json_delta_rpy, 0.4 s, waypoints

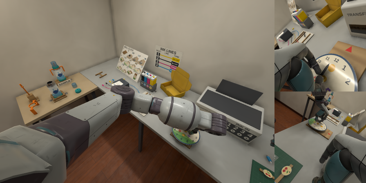R 654 -557 138, -11 4 -99, 18 98 2, 27, tips 22 25 153, 22 90 155, 9 54 93. L 624 -113 56, -6 1 -100, -70 -72 4, 0, tips 24 -45 134, 27 -70 136, 9 -56 79. Base. Camera 150 34 718, 69 29 -66, 39 -92 0

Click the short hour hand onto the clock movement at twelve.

{"right": {"position": {"x": 0.2, "y": -0.5, "z": -0.6}, "thumb": {"thumb_x": 0.1, "thumb_y": -0.1, "thumb_z": 0.0}, "index": {"index_x": -0.1, "index_y": -0.2, "index_z": 0.0}, "middle": {"middle_x": 0.0, "middle_y": 0.0, "middle_z": 0.1}}, "left": {"position": {"x": -0.4, "y": -1.0, "z": -4.6}, "thumb": {"thumb_x": 1.7, "thumb_y": -7.8, "thumb_z": -3.9}, "index": {"index_x": 1.1, "index_y": 6.1, "index_z": -2.8}, "middle": {"middle_x": 0.0, "middle_y": 0.0, "middle_z": -0.1}}, "base": {"forward": -0.1, "left": -0.1, "turn_left": 0.0}}
